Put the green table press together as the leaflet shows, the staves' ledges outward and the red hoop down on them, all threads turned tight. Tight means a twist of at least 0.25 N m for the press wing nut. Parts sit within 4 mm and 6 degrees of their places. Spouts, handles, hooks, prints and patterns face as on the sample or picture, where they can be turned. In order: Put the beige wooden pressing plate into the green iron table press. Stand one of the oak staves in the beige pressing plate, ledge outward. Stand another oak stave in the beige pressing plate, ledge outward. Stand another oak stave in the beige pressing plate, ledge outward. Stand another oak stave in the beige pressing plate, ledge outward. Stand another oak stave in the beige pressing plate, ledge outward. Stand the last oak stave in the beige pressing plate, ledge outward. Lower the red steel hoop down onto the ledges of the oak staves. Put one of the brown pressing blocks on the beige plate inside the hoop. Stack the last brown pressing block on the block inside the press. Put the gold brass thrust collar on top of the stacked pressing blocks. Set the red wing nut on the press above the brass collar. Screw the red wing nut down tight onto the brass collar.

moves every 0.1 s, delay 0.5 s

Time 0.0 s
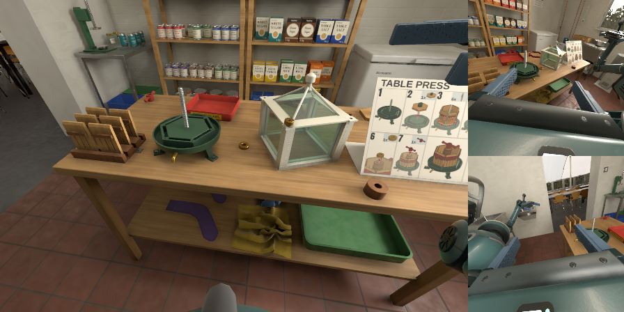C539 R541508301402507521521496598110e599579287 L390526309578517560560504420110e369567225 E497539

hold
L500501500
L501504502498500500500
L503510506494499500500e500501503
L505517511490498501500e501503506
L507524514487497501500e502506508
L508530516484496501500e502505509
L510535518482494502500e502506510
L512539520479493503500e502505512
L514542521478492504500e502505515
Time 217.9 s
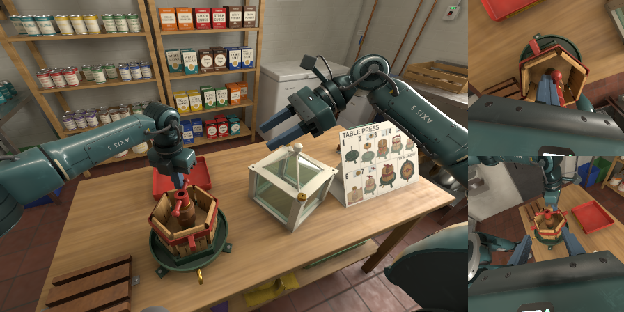C538 R515559342419558493491500600060e609561300 L461606350501600500596500471000e418548287 E480538

hold
L505500497
L510500494
L512500493
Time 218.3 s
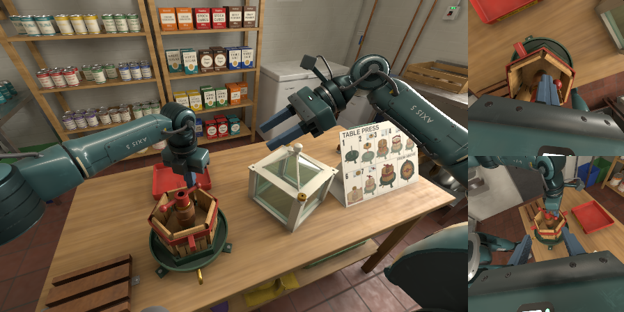C538 R515559342419558493491500600060e609561300 L468605349500600501596500471000e424548288 E480538

L510500493
L508500493
L507500493
L507500494
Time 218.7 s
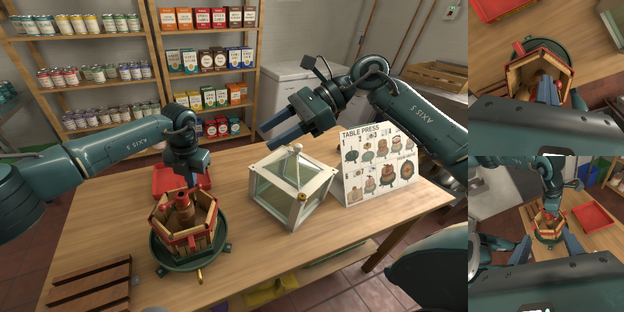C538 R515559342419558492491500600060e609561300 L470605349500600501596500471000e424548288 E480538

hold
hold
L501499501
L496496505499501499510
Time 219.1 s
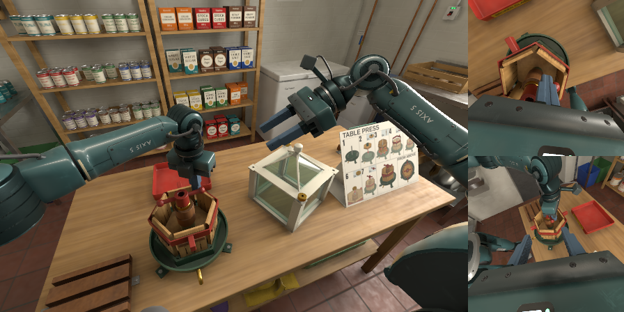C538 R515559342419558492491500600060e609561299 L473605346500600502596501471000e424548288 E480538

L494483507500500499507
L494472505500500500511
L497474502
L499483498500500500518
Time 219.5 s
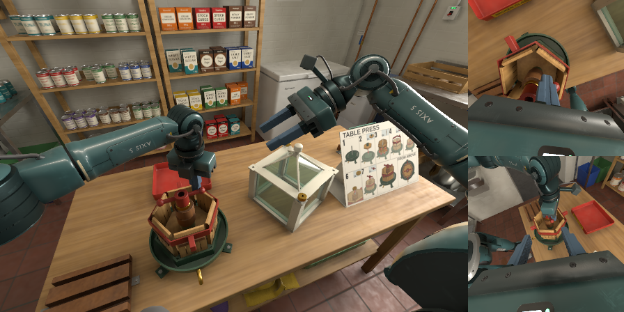C538 R515559342419558492491500600060e609561299 L473605346500600502596501471000e424548288 E480538

L499490494
L497492489500500500515
L496491484
L495490480499500500518
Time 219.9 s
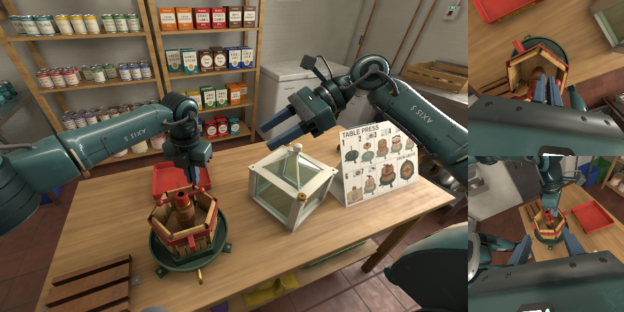C538 R515559342419558492491500600060e609561300 L470598348500600502596500471010e424545289 E480538

L495488476
L495487473500500500518
L494486473
L494486474500500500508
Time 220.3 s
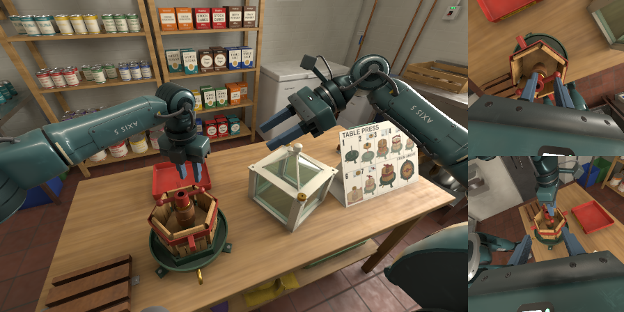C538 R515559342419558492491500600060e609561300 L470593345500600502596500471036e421542288 E480538

L494486472
L494485470499500500503
L495487474
L496490481
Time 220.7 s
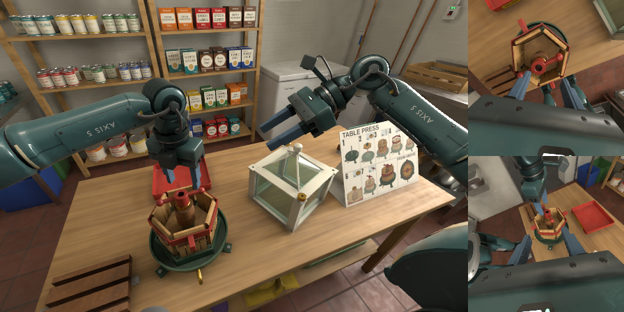C538 R515559342419558492491500600060e609561300 L468588335500600502596500471063e413540285 E480538

L498495490
hold
hold
hold
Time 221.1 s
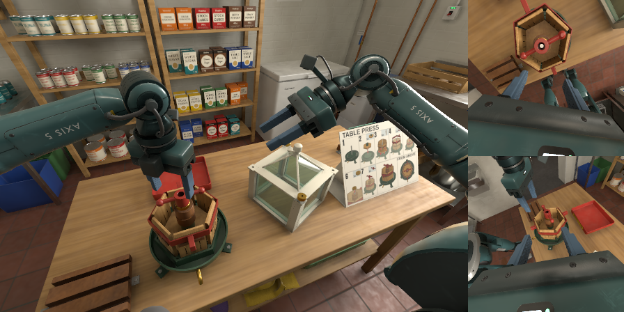C538 R515559342419558492491500600060e609561300 L465582323500600502596500471070e404538281 E480538

hold
hold
hold
hold
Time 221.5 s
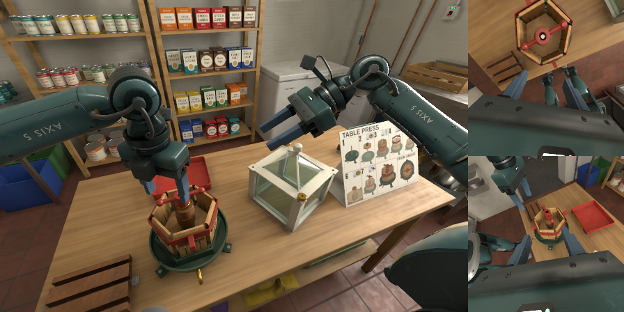C538 R515559342419558492491500600060e609561300 L464580319500600502596500471070e401537279 E480538

hold
hold
hold
hold
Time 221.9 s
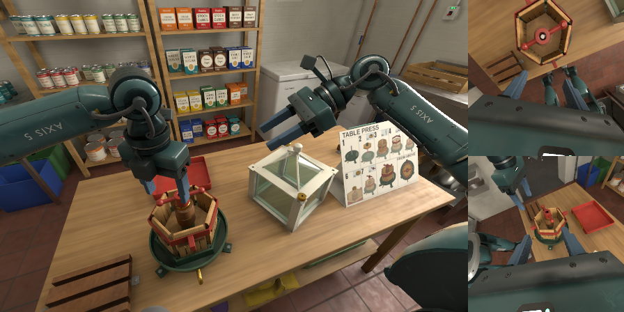C538 R515559342419558492491500600060e609561300 L464580319500600501596500470070e402537279 E480538

hold
hold
hold
hold
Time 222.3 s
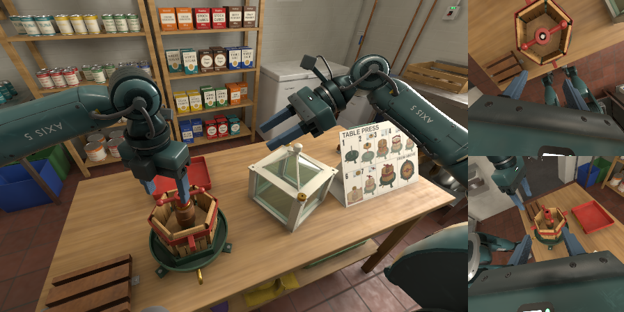C538 R515559342419558492491500600060e609561300 L464580319500600501596500470070e402537279 E480538

done
